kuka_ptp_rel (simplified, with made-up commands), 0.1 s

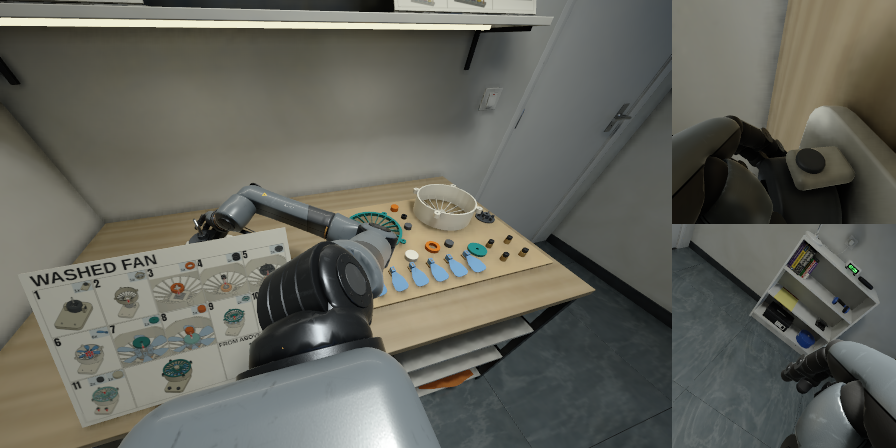R joints -66 102 83 144 84 -67 57, 436 -267 267, 0 0 -100, 100 1 0, 96, tips 17 -13 122, 29 106 123, 6 107 125, -18 107 121. L joints 43 42 129 106 -49 -46 -72, -195 665 70, -70 -6 -72, 9 -100 0, 89, tips 17 6 124, 28 -98 125, 6 -100 125, -17 -99 121. Torso joints 588. Base. Head 76 40. Camera 71 83 553, 19 75 -64, 97 -24 0

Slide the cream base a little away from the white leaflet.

L: GRIP(79.1)
L: SET_index({index_x -0.4, index_y 3.9, index_z 0.0})
L: SET_middle({middle_x 0.0, middle_y 1.7, middle_z 0.0})
L: SET_ring({ring_x 0.2, ring_y 1.8, ring_z 0.0})
